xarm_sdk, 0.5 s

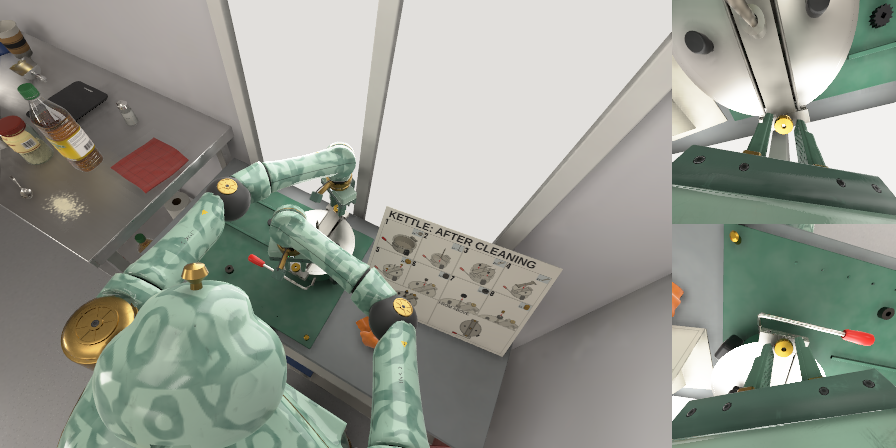R 417 152 119, 0 1 -100, -44 90 1, 31. L 641 150 119, 1 0 -100, 47 88 1, 31. Base. Camera 120 -118 966, 47 24 -85, 50 -87 2
right.set_servo_cartesian([417.3, 152.3, 119.4, 179.6, 0.2, -153.7])
right.set_gripper_position(239)
left.set_servo_cartesian([641.2, 150.4, 118.9, 179.7, 0.5, 152.0])
left.set_gripper_position(239)
base.move(0.0, 0.0, 0.0)

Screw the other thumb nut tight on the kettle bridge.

right.set_servo_cartesian([417.0, 151.7, 119.0, 179.8, 0.0, -90.8])
left.set_servo_cartesian([640.9, 150.8, 118.3, 180.5, 0.1, 214.9])
